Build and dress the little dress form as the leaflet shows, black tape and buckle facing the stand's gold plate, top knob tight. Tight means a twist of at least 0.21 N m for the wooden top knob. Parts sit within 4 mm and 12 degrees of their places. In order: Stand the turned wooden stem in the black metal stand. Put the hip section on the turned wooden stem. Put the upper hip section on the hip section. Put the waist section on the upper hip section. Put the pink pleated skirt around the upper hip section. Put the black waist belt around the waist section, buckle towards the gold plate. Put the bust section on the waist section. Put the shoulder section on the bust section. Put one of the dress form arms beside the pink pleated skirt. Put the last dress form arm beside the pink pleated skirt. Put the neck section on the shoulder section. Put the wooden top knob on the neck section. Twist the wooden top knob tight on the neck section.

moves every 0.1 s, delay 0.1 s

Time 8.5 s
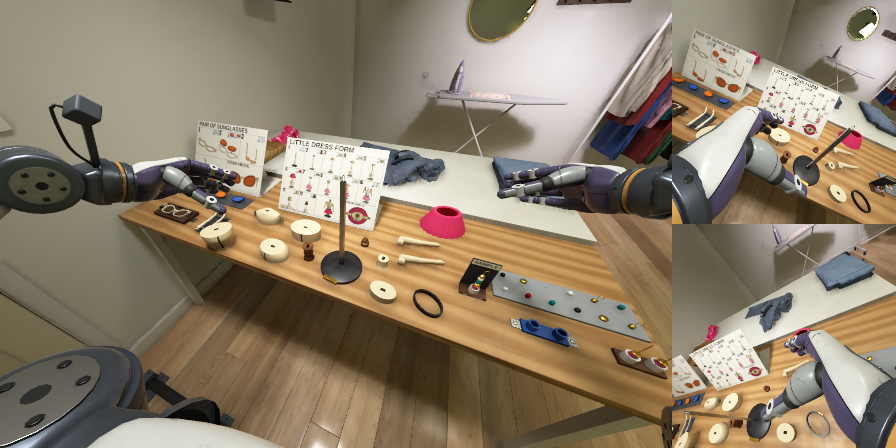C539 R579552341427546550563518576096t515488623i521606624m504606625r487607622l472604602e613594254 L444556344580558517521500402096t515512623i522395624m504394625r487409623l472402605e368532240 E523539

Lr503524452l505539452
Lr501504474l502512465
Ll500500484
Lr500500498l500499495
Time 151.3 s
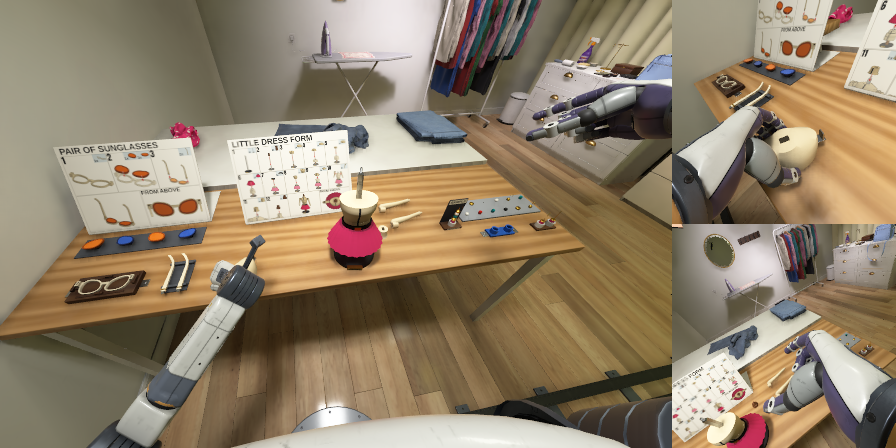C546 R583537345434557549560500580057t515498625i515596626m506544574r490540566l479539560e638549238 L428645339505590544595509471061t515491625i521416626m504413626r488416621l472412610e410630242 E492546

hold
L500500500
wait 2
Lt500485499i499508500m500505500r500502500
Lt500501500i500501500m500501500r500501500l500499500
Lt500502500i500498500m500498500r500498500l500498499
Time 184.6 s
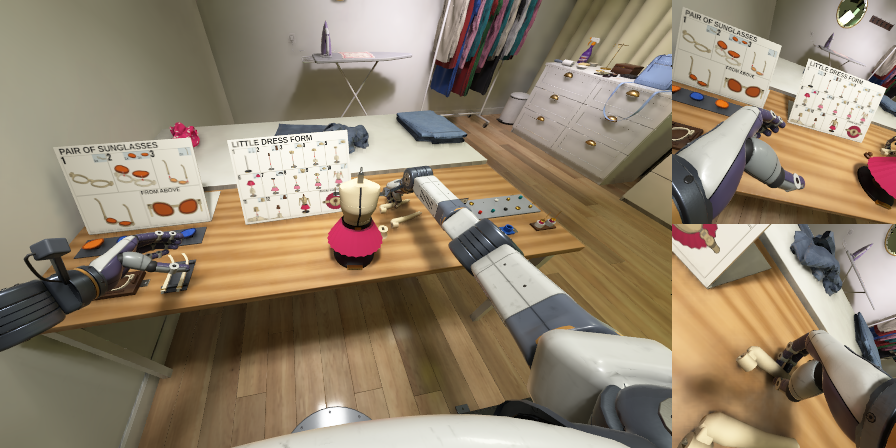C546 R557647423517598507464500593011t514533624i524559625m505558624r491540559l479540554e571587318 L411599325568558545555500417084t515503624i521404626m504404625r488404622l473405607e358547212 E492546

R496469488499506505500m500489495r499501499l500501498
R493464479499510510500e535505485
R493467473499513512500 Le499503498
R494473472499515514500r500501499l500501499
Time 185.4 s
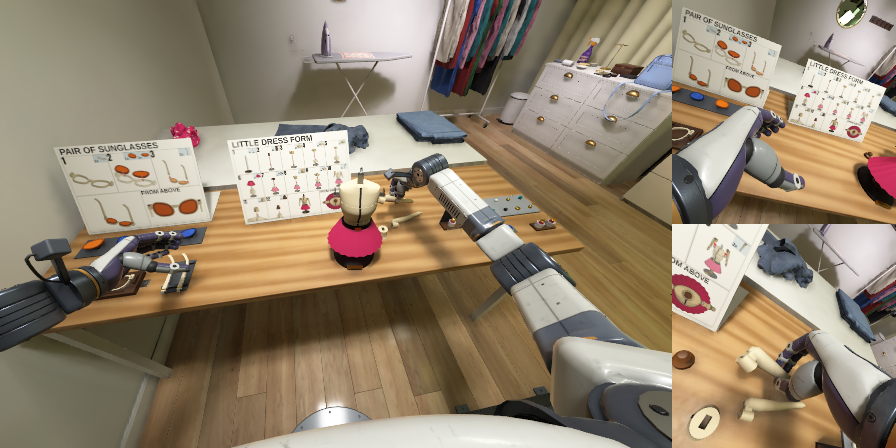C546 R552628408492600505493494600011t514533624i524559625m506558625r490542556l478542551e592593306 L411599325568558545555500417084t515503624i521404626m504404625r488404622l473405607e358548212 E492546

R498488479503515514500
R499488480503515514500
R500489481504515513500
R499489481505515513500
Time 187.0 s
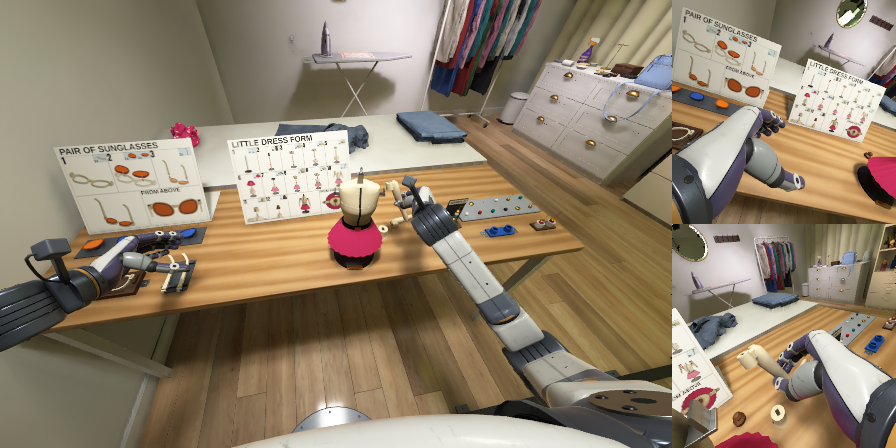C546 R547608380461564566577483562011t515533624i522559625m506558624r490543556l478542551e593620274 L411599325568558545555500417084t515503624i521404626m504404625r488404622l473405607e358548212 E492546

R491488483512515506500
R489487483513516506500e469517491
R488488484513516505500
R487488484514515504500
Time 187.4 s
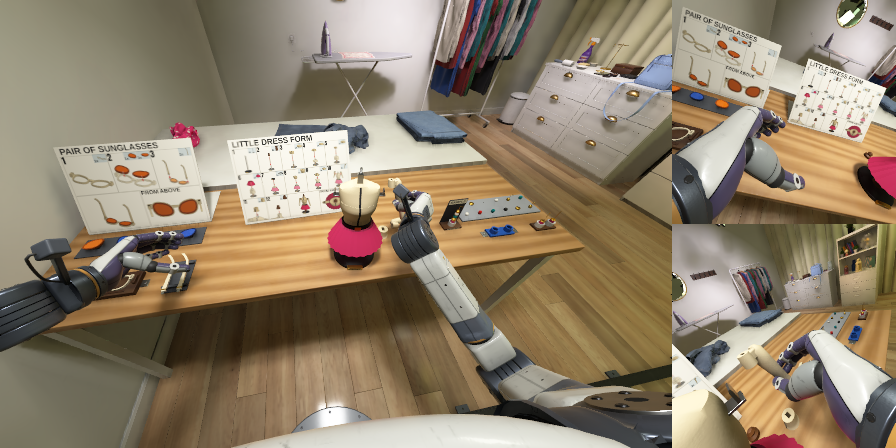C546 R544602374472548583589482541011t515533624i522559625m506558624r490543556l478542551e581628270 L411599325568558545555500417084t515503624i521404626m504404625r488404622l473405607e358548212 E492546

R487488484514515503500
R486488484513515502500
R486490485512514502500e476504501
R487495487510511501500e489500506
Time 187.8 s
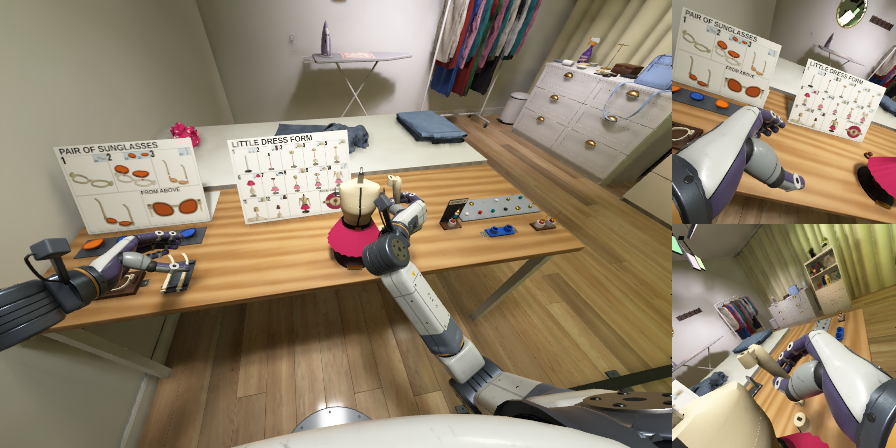C546 R540596367489530595596481518011t515533624i522559625m506558624r490543556l478542551e568632267 L411599325568558545555500417084t515503624i521404626m504404625r488404622l473405607e358548212 E492546

R491499492507507500500e499498507
R496500496t503527488m500490495e501498505
R500500499501501500500
R500500500
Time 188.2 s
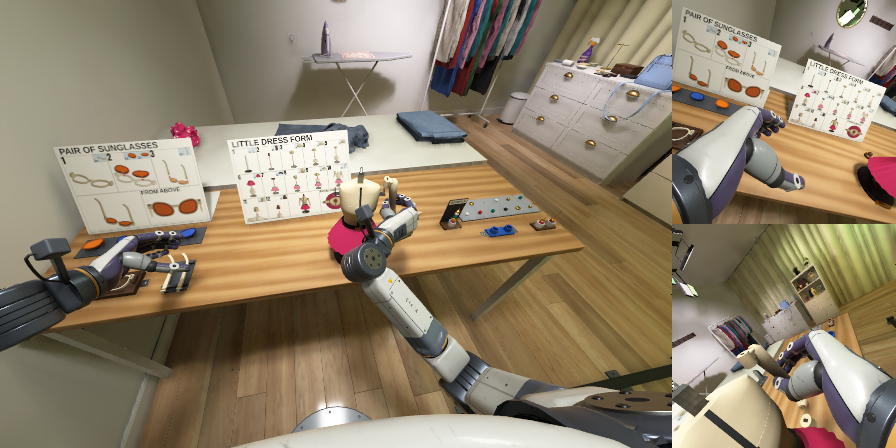C546 R536595364499520598598480505011t515533624i522559625m506558624r490543556l478542551e565632269 L411599325568558545555500417084t515503624i521404626m504404625r488404622l473405607e358548212 E492546

hold
hold
hold
hold
R500501499497500500500
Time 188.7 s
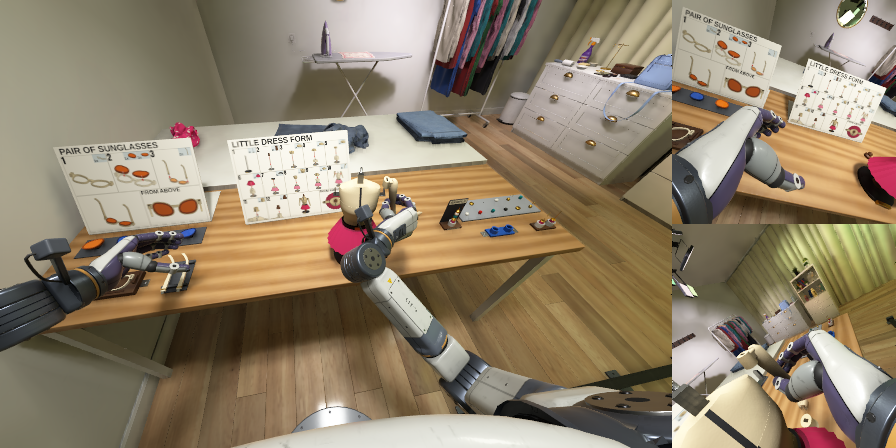C546 R536595364500520598598480504011t515533624i522559625m507558624r490543556l478542551e565632269 L411599325568558545555500417084t515503624i521404626m504404625r488404622l473405607e358548212 E492546

R499502499494501500500
R499503499495501500500
R499504500
R500506500
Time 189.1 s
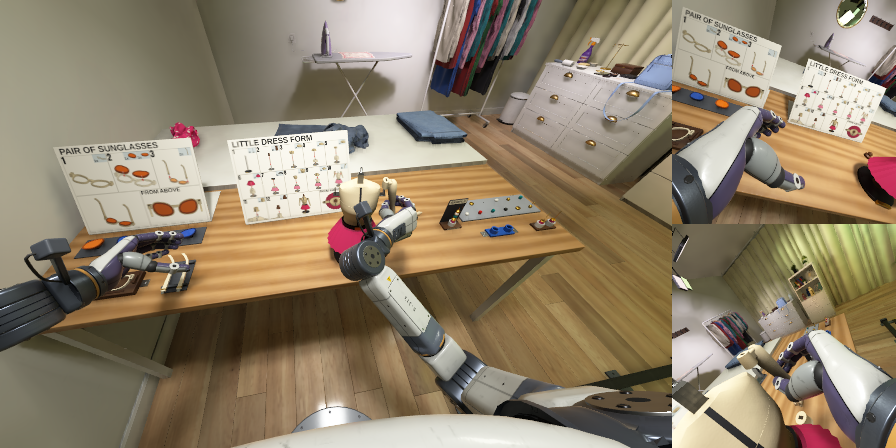C546 R536596363500526597598480505011t515533624i522559625m507558624r490543556l478542551e563632269 L411599325568558545555500417084t515503624i521404626m504404625r488404622l473405607e358548212 E492546

R500506500
R500507500
R500507500
R501506500t501527489m499491496
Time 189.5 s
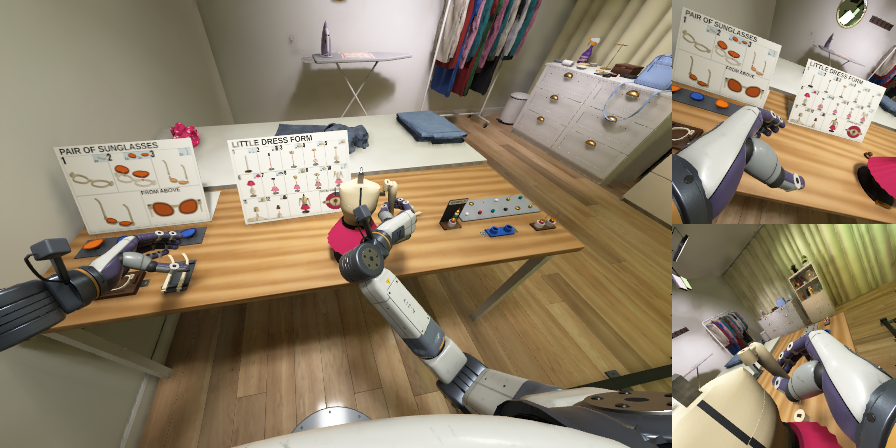C546 R536598363500525597598480505011t517533624i522560626m507557624r490543556l478542551e564633268 L411599325568558545555500417084t515503624i521404626m504404625r488404622l473405607e358548212 E492546

hold
R501503501
Rt498526489
hold
hold
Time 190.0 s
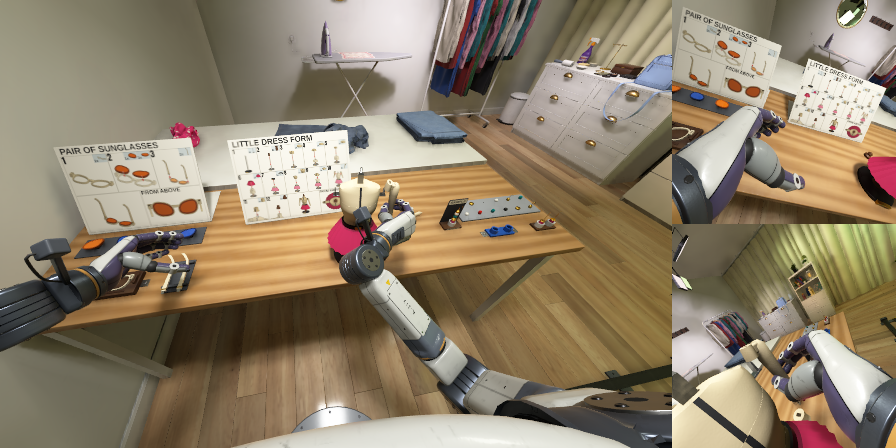C546 R536599363500525597598480505011t517533624i522561626m506557624r490543556l478542551e564633268 L411599325568558545555500417084t515503624i521404626m504404625r488404622l473405607e358548212 E492546

R501493501e501498506
R501486501e504495513
R500487501e504495513
R500494500
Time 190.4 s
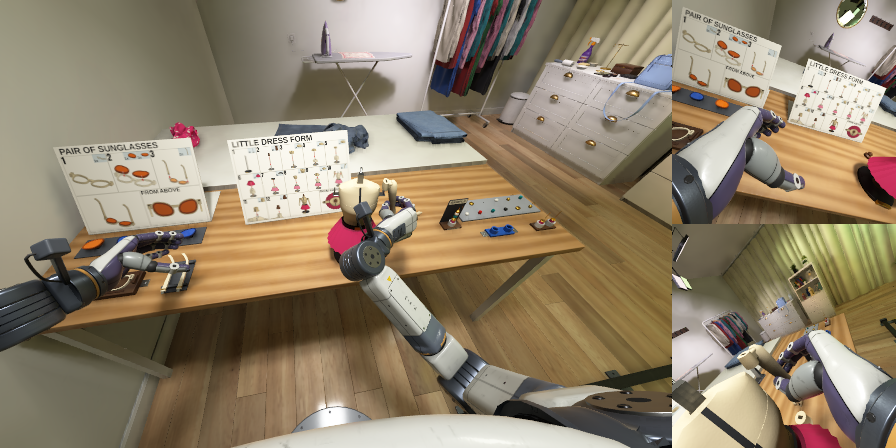C546 R536595363501526597598480505011t514534624i522560625m506559625r490543556l478542551e564632270 L411599325568558545555500417084t515503624i521404626m504404625r488404622l473405607e358548212 E492546

hold
hold
hold
hold
Rt504525490m499488495
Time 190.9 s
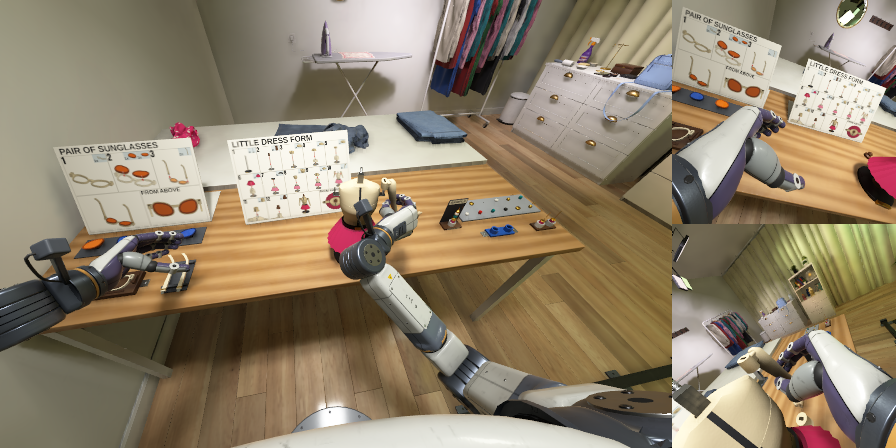C546 R536594363501526597598480505011t512534623i522560625m506559625r490543556l478542551e565631271 L411599325568558545555500417084t515503624i521404626m504404625r488404622l473405607e358548212 E492546

hold
hold
R499500500498500504500
R498500500497501507500
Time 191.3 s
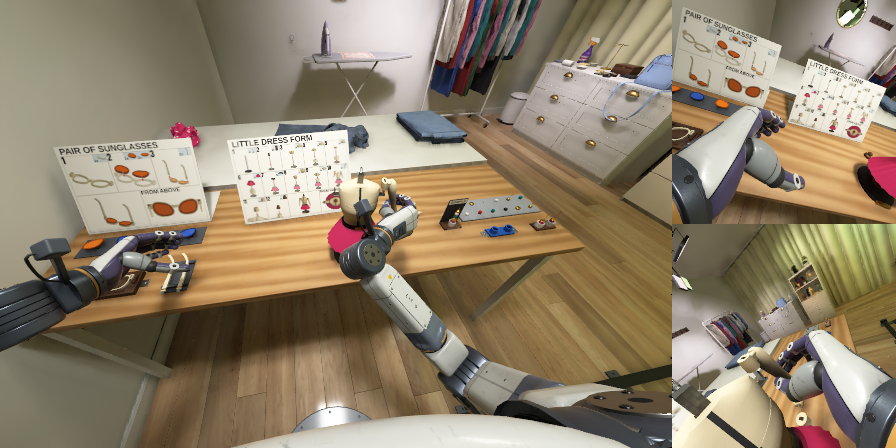C546 R536595363500526597598481505011t513534624i522559625m505559625r490543556l478542551e565631271 L411599325568558545555500417084t515503624i521404626m504404625r488404622l473405607e358548212 E492546

R498500500498501506500
hold
hold
hold
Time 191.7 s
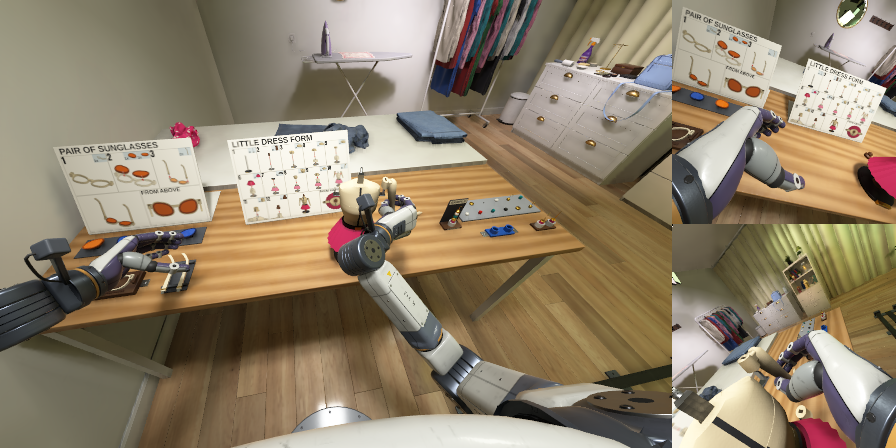C546 R535595363499528596599487504011t513534624i522559625m505559625r490543556l478542551e562632272 L411599325568558545555500417084t515503624i521404626m504404625r488404622l473405607e358548212 E492546

hold
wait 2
R500500500500505500500t505525490m500488494
R499501500500508500500
R498503500500507500500
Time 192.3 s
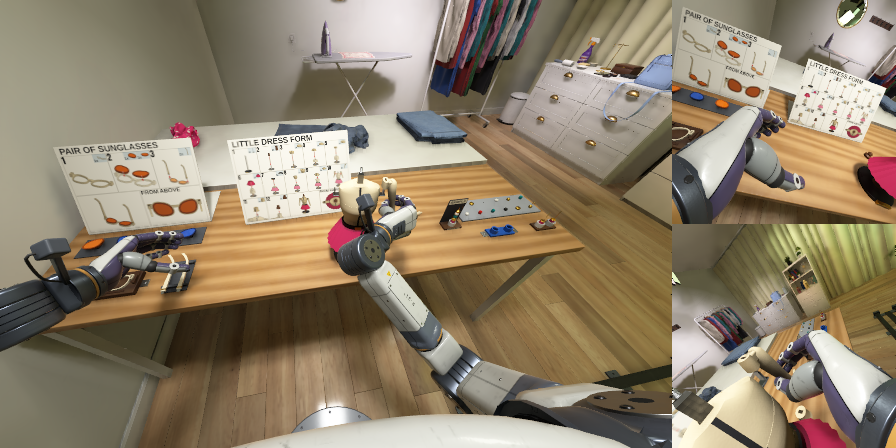C546 R535595363502528596599487502011t513534624i522559625m506559625r490543556l478542551e561632272 L411599325568558545555500417084t515503624i521404626m504404625r488404622l473405607e358548212 E492546

R499504500
R501505500
R501506500
R500507500
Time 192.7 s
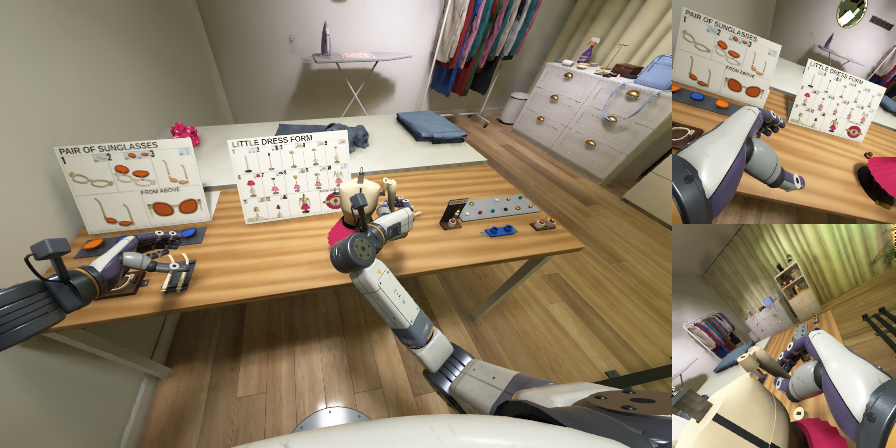C546 R535596363507528596599487496011t513533624i522559625m506559625r490543556l478542551e558632272 L411599325568558545555500417084t515503624i521404626m504404625r488404622l473405607e358548212 E492546

R500507500
R500506500
Rt502526490m500490496
hold
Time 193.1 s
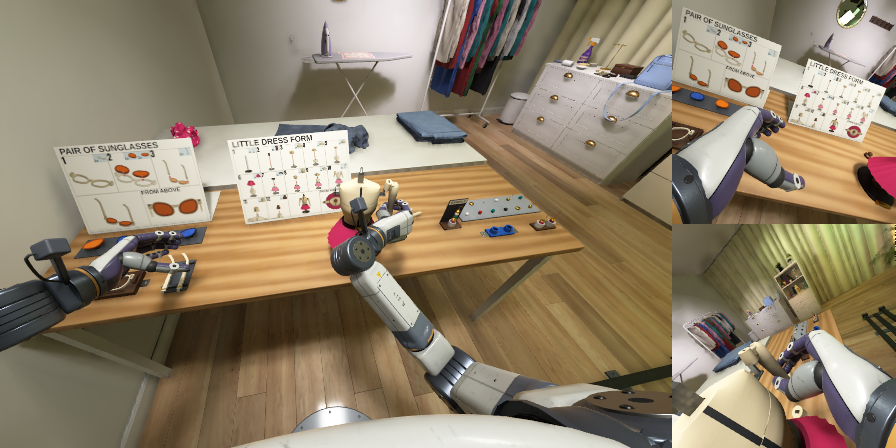C546 R535598363507528596599487496011t516533624i522560626m506557624r490543556l478542551e558632271 L411599325568558545555500417084t515503624i521404626m504404625r488404622l473405607e358548212 E492546

hold
hold
R502496500498497500500
R503490500496493501500
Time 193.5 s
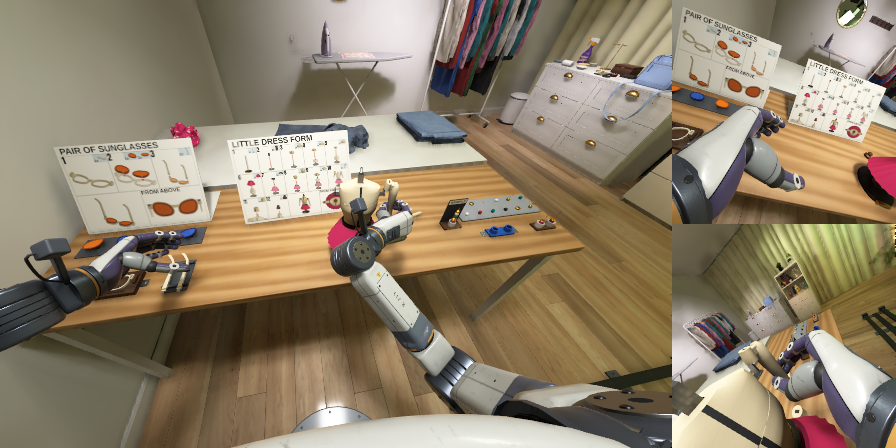C546 R535598363507528596599487496011t517533624i522560625m507557625r490543556l478542551e558632271 L411599325568558545555500417084t515503624i521404626m504404625r488404622l473405607e358548212 E492546

R504487500495491501500e512497504 L500500500
R503487499495491501500
R502492499497494500500t501527489m499491495
R500497500
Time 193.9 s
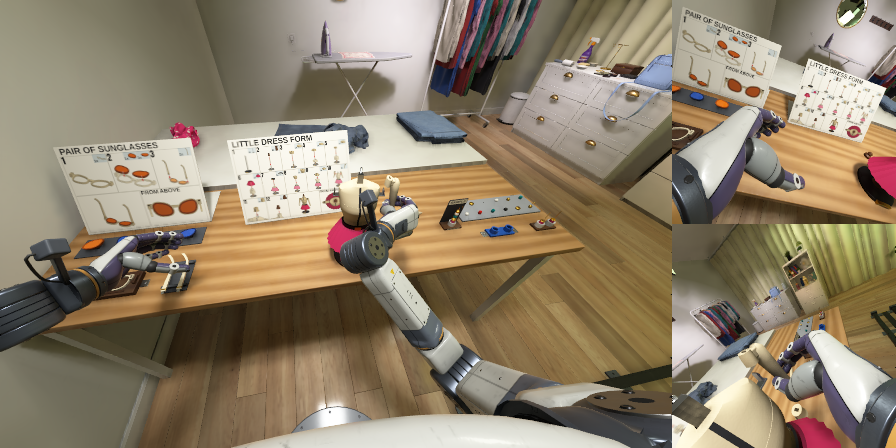C546 R536595363497534594599489507011t516533624i522560625m507557625r490543556l478542551e562631272 L411599325568558545555500417084t515503624i521404626m504404625r488404622l473405607e358548212 E492546

hold
hold
hold
hold
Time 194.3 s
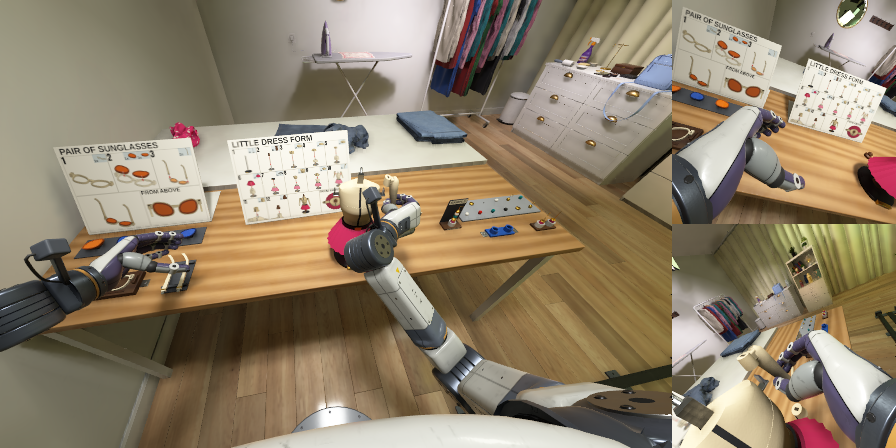C546 R536594363495535594599488510011t514533624i522559625m507558625r490543556l478542551e562631272 L411599325568558545555500417084t515503624i521404626m504404625r488404622l473405607e358548211 E492546

hold
R499503500503504497500
R497505500506506495500
R497505500505505496500
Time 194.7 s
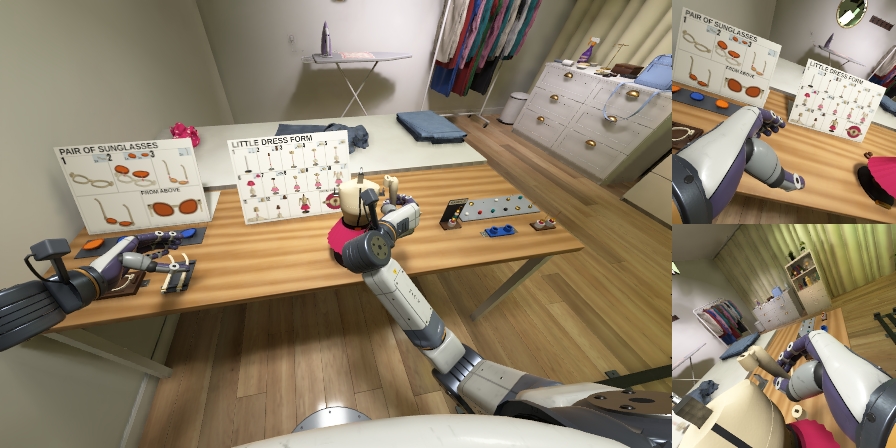C546 R536594363499532595599486506011t514533624i522559625m507558625r490543556l478542551e562631272 L411599325568558545555500417084t515503624i521404626m504404625r488404622l473405607e358548212 E492546

hold
hold
hold
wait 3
R499501500501500500500
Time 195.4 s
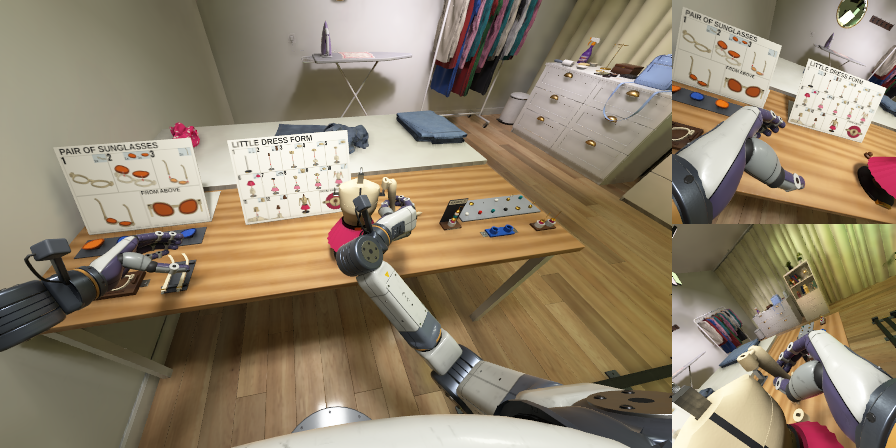C546 R536595363502529596599483503011t514533624i522559625m507558625r490543556l478542551e562632272 L411599325568558545555500417084t515503624i521404626m504404625r488404622l473405607e358548212 E492546

R499501501501501500500
R499502501
R499503500
R500506500
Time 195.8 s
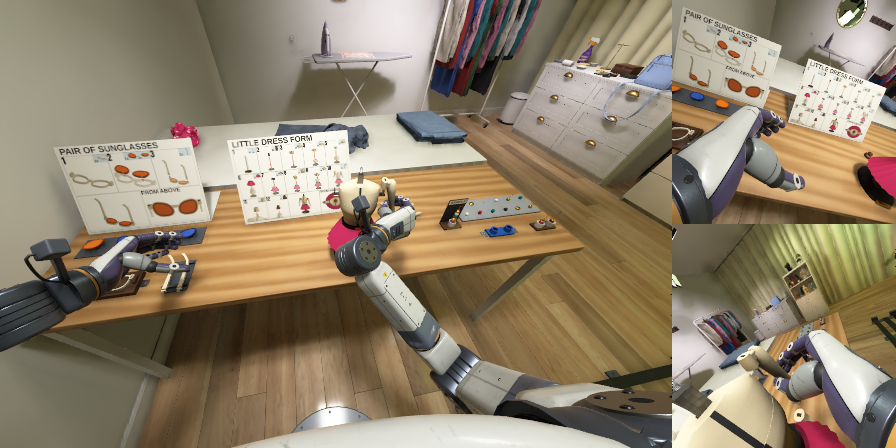C546 R535596363503528596599483502011t514533624i522559625m507558625r490543556l478542551e561632272 L411599325568558545555500417084t515503624i521404626m504404625r488404622l473405607e358548212 E492546

R500507500
R500507500
R500507500
hold
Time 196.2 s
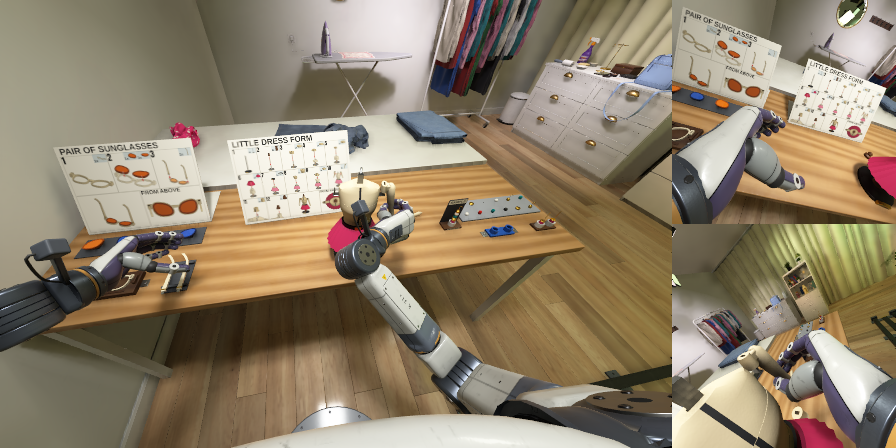C546 R535598363503528596599483502011t514533624i522559625m507558625r490543556l478542551e562632270 L411599325568558545555500417084t515503624i521404626m504404625r488404622l473405607e358548212 E492546

hold
hold
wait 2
R500504500499499500500
R501507500
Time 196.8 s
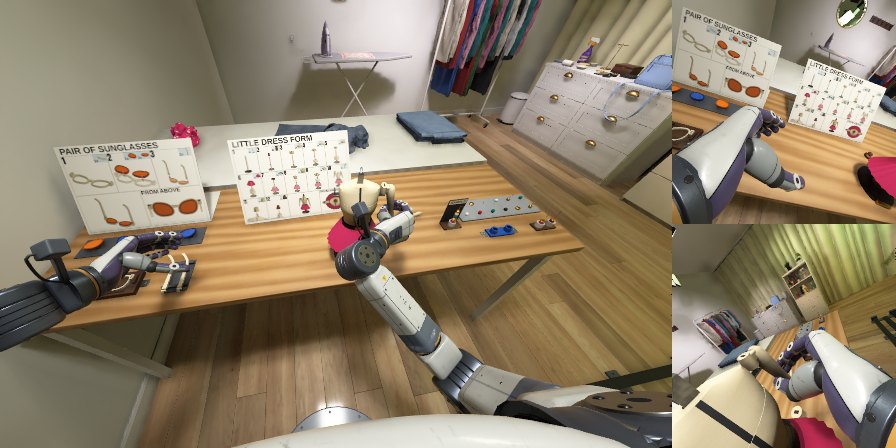C546 R535599363503528596599483502011t514533624i522559625m507558625r490543556l478542551e562632270 L411599325568558545555500417084t515503624i521404626m504404625r488404622l473405607e358548212 E492546

R501506500499499500500
hold
Rt504526489i499485494
hold
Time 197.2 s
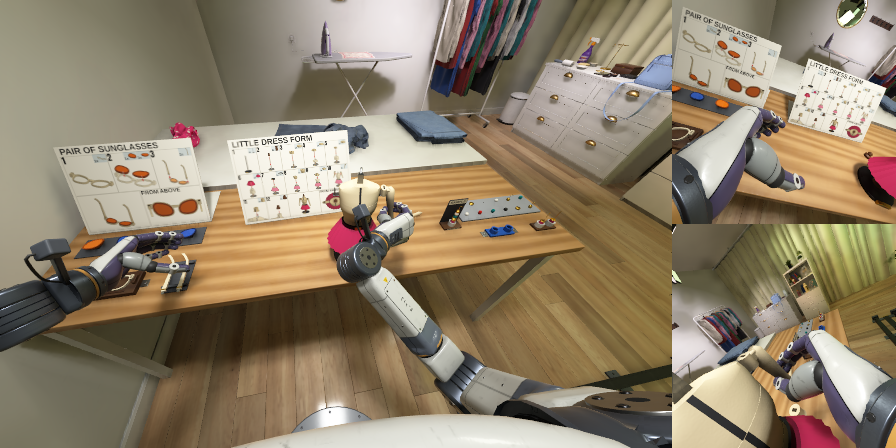C546 R535601363502530596599483503011t514533624i522559625m507558625r490543556l478542551e563633269 L411599325568558545555500417084t515503624i521404626m504404625r488404622l473405607e358548212 E492546

hold
Rt501514496i498493498m499495498
R500500500t499500500i499500500m500499500
Rt500498500i499502500m500502500
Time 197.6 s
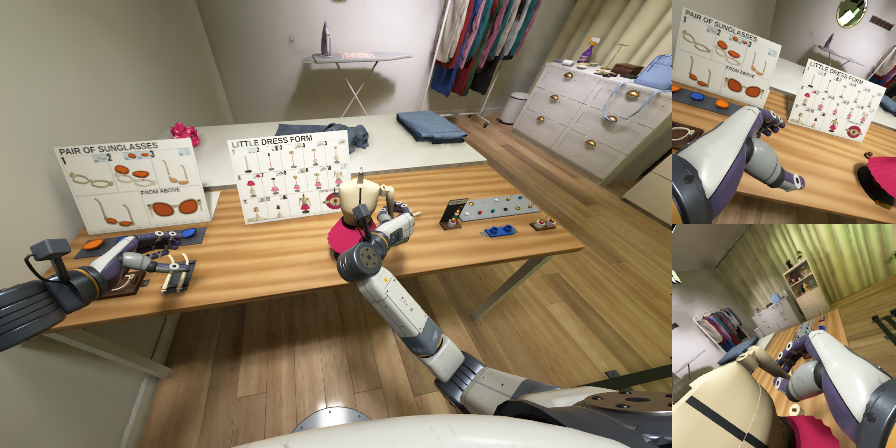C546 R535601363502530596599483503012t514532624i524560626m506559625r490543556l478542551e563633269 L411599325568558545555500417084t515503624i521404626m504404625r488404622l473405607e358548212 E492546

Rt500496500i499504500m500504500
Rt500495500i500507500m500508500r500499502l500499501
Rr500497503l501497503
Rt501498500m500504500r500498506l500499504
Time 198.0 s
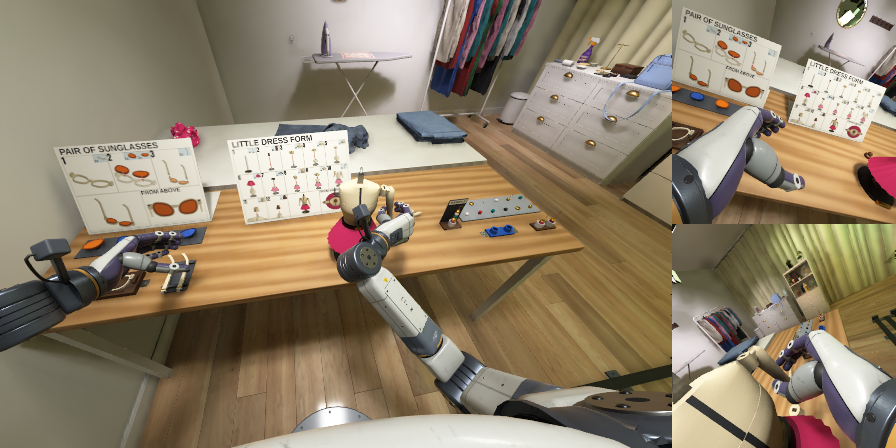C546 R535601363502530596599483503023t514527624i523565626m507565625r490542557l478541551e563633269 L411599325568558545555500417084t515503624i521404626m504404625r488404622l473405607e358548212 E492546

Rt501500500r500499504l500499503
R500496495r500500503l501499506
R500487485i500499500r500500502e501501499
R499478474r500500502e500501498
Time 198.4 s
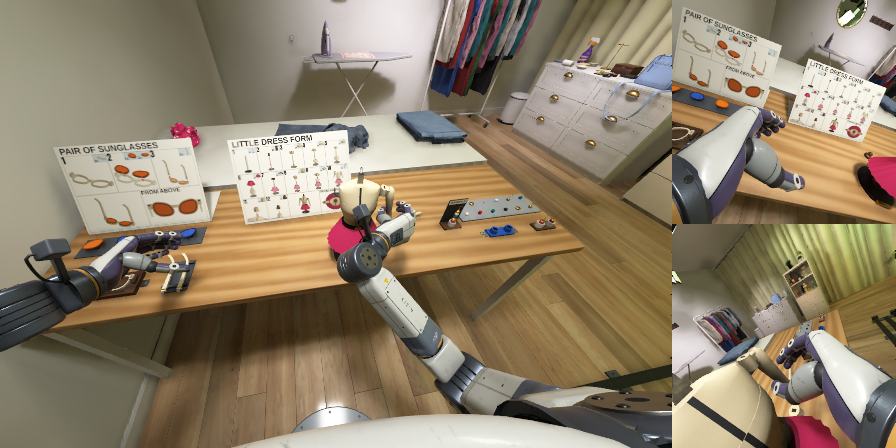C546 R536600362502530595599483503026t515526624i523567626m507567625r490540562l479539557e563633268 L411599325568558545555500417084t515503624i521404626m504404625r488404622l473405607e358548211 E492546

R499471466r500500502e497502497
R504476472497497500500t500498500i500502500m500502500r500500502e502501496
R512489489493491500500r500500502
R518501505489486499500
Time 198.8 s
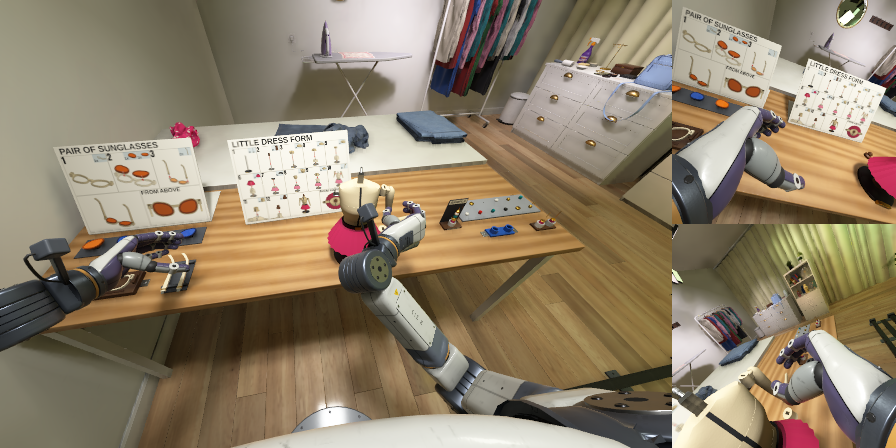C546 R536590351499532595598484507027t515526624i523568626m507568625r490540565l479539559e563633267 L411599325568558545555500417084t515503624i521404626m504404625r488404622l473405607e358548212 E492546

R520507512488485498500
R518508514488485497500
R516509515488484497500
R515509515488484496500e535488503
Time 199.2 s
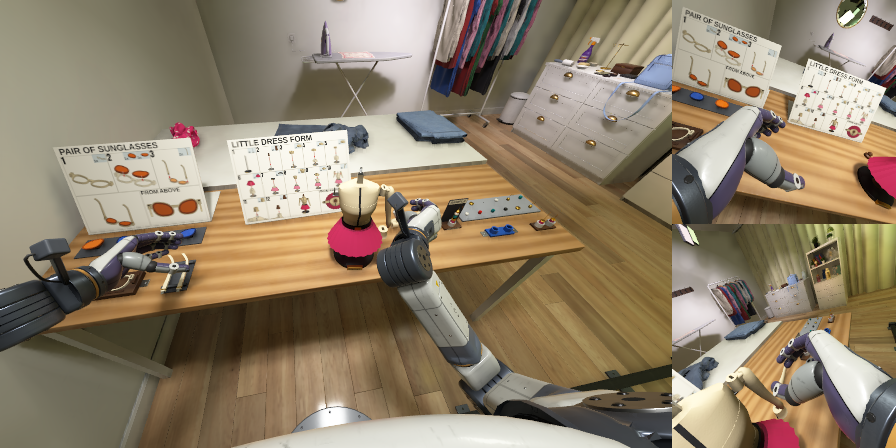C546 R543594355481548586594484530029t515525624i524569626m507569625r490540566l479539559e574631266 L411599325568558545555500417084t515503624i521404626m504404625r488404622l473405607e358548211 E492546

R515509515489484496500e535485504
R514509516489485495500e533484505
R513509516489485495500
R512509516489484494500
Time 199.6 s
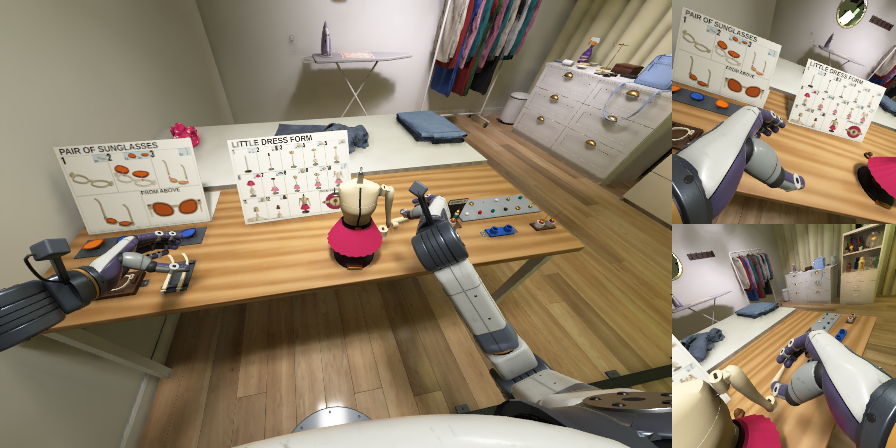C546 R548598361467562571584485552029t515525624i524569626m507569625r490540566l479539559e587626268 L411599325568558545555500417084t515503624i521404626m504404625r488404622l473405607e358548212 E492546

R511509516489484493500
R511508516490484492500
R510508516490484492500
R510508516491484492500
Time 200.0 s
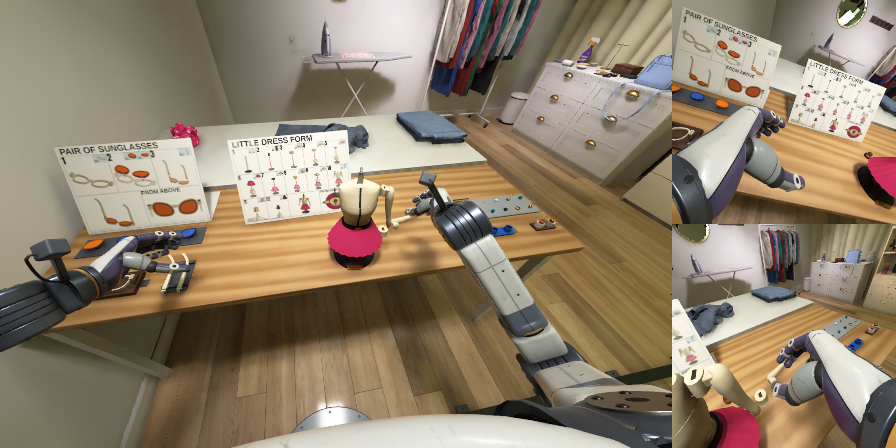C546 R552602367460575553569486572029t515525624i523569626m507569625r490540566l479539559e598619271 L411599325568558545555500417084t515503624i521404626m504404625r488404622l473405607e358548212 E492546

R508509516491485491500
R508509516492485491500
R508509517492484490500
R508509517493484490500
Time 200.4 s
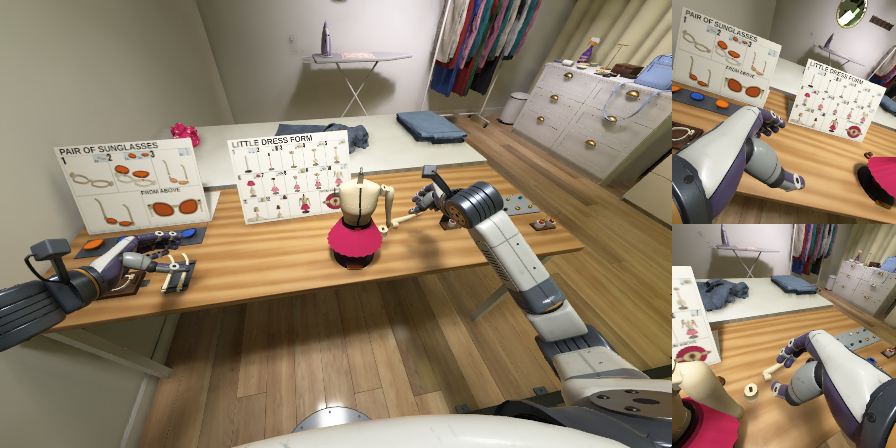C546 R556606373460585534550489586029t515525624i523569626m507569625r490540566l479539559e605611276 L411599325568558545555500417084t515503624i521404626m504404625r488404622l473405607e358548212 E492546

R507508517494484490500
R507508517495485489500
R507509518495485489500
R506509518495485489500
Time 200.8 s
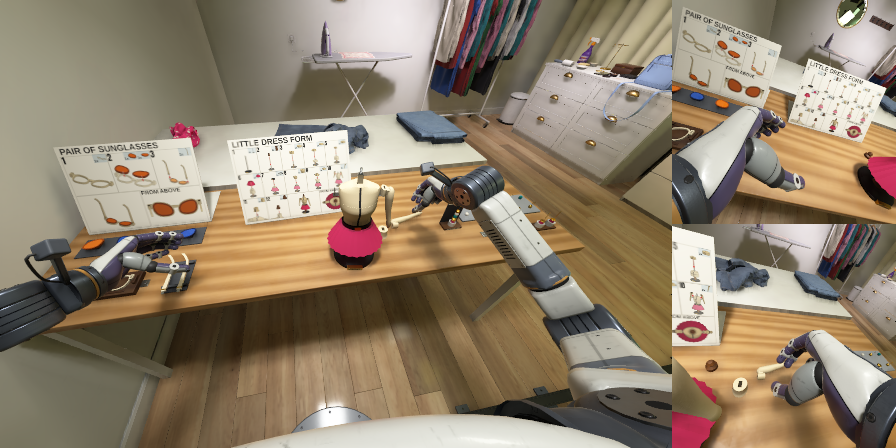C546 R559610379469593518528491596029t515525624i523569626m507569625r490540566l479539559e608603282 L411599325568558545555500417084t515503624i521404626m504404625r488404622l473405607e358548212 E492546

R506510519496484488500
R506510519497484488500
R507511519498485488500
R507511520499485488500
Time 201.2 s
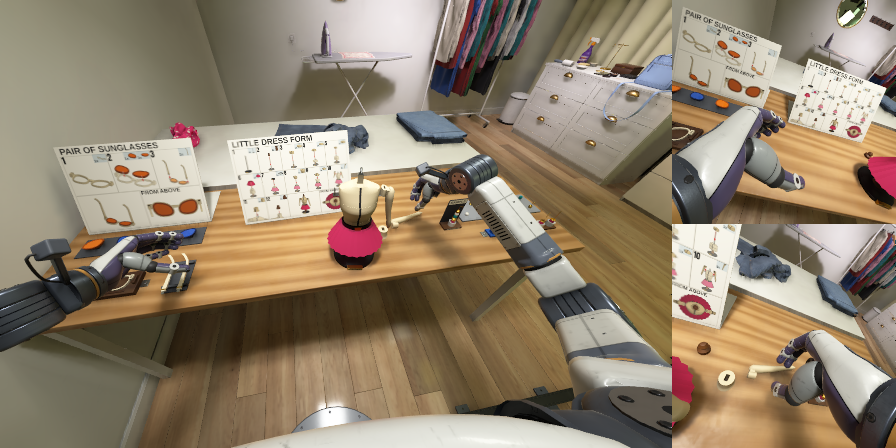C546 R562614386481598507504494600029t515525624i523569626m507569625r490540566l479539559e607598289 L411599325568558545555500417084t515503624i521404626m504404625r488404622l473405607e358548212 E492546

R507512520499484488500
R508512521500484488500
R508514522500485487500
R509516524501485487500
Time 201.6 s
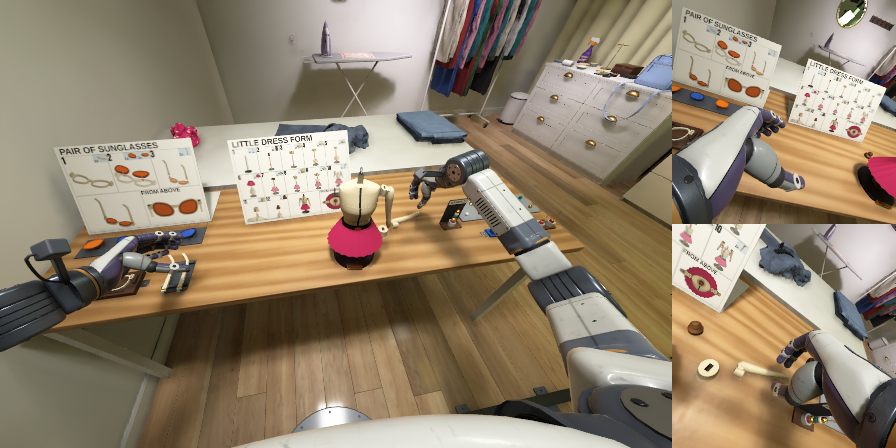C546 R566619395497600503481496598029t515525624i523569626m507569625r490540566l479539559e604595296 L411599325568558545555500417084t515503624i521404626m504404625r488404622l473405607e358548212 E492546

R511519526502485487500
R511523524502486489500
R511527521502489491500
R508523514502493495500
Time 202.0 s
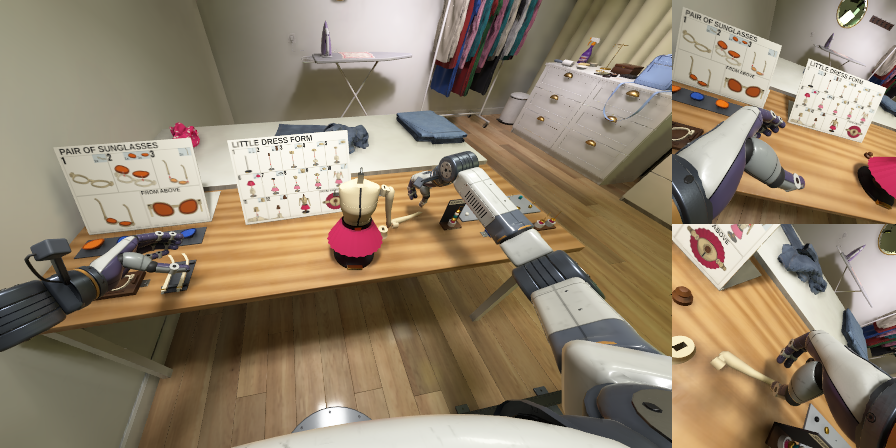C546 R571628405513599505462500592029t515525624i523569626m507569625r490540566l479539559e599592302 L411599325568558545555500417084t515503624i521404626m504404625r488404622l473405607e358548212 E492546

R505512507502496497500
R501503501501499499500
hold
hold
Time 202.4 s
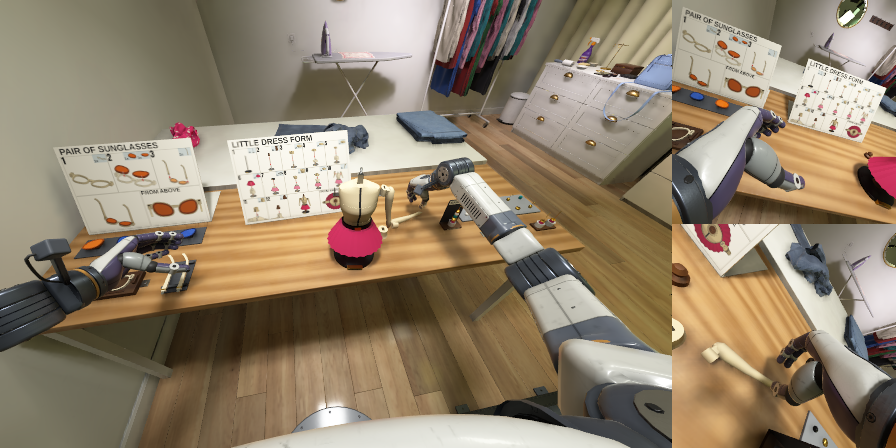C546 R572632408517598508457500590029t515525624i523569626m507569625r490540566l479539559e596593304 L411599325568558545555500417084t515503624i521404626m504404625r488404622l473405607e358548212 E492546

hold
R501514501
R502527501
R503533500500500501500
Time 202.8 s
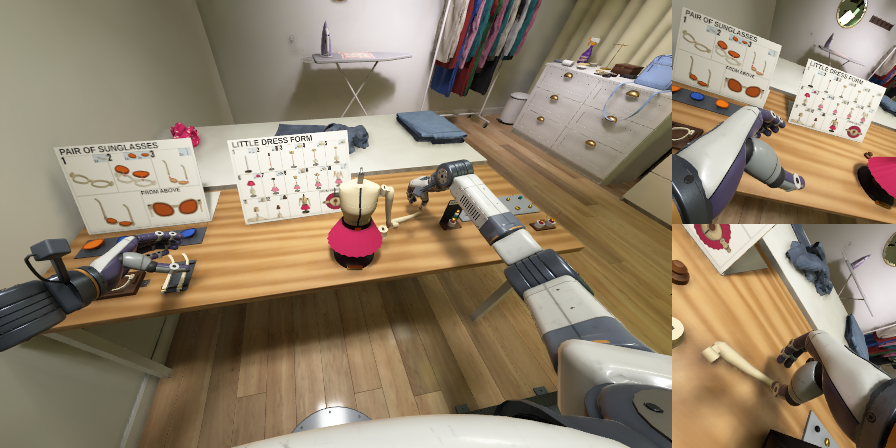C546 R573636408517598508458500591029t515525624i523569626m507569625r490540566l479539559e596593304 L411599325568558545555500417084t515503624i521404626m504404625r488404622l473405607e358548212 E492546

R503528501
R502521501
R501516501
R501509500
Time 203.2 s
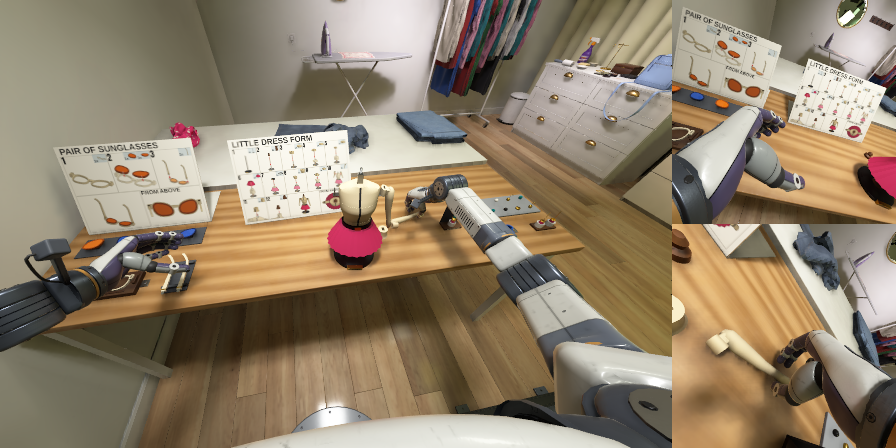C546 R574646408516598508458500591029t515525624i523569626m507569625r490540566l479539559e593596303 L411599325568558545555500417084t515503624i521404626m504404625r488404622l473405607e358548212 E492546

hold
R500500500
Rt500506500i500494500m500495500
hold
Rt500505500i500493500m500495500
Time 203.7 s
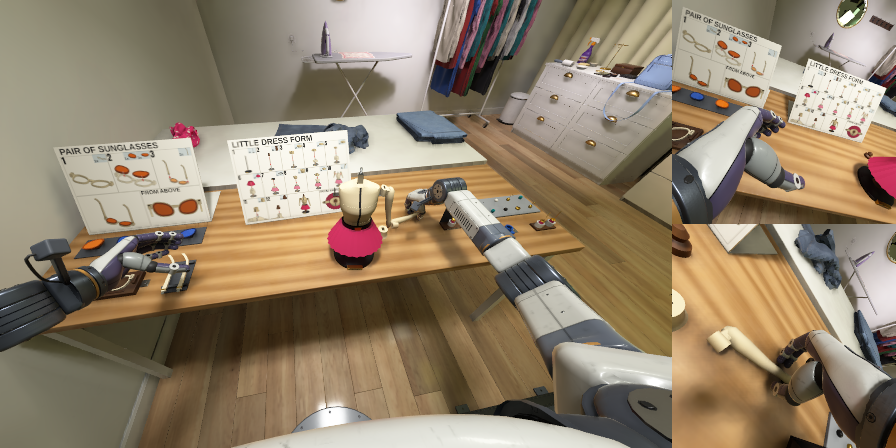C546 R574648408516598508458499591027t515526624i524567626m507568625r490540566l479539559e593597303 L411599325568558545555500417084t515503624i521404626m504404625r488404622l473405607e358548212 E492546

Rt500504500i500493500m500495500
Rt500504500i500494499m500495500
Rt500504500i500493499m500495500
Rt500499500i500498500m500495500
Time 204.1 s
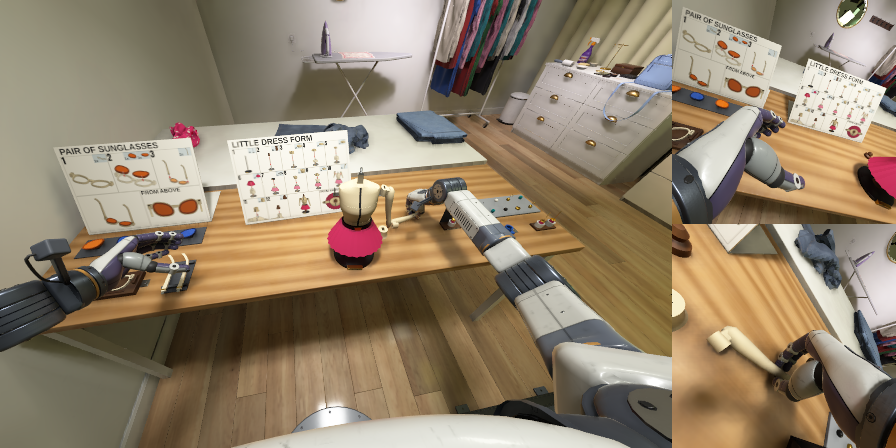C546 R574648408516598508458499591013t515532625i524559626m507561625r490540566l479539559e593597303 L411599325568558545555500417084t515503624i521404626m504404625r488404622l473405607e358548212 E492546

Rt500502500i500499500m499500500
Rt501514496i499495498m499496498r500500499l500500499
Rt503525491i498490495m499492495r500500497l500500498
Rt504530488i497486494m499488494l501500497
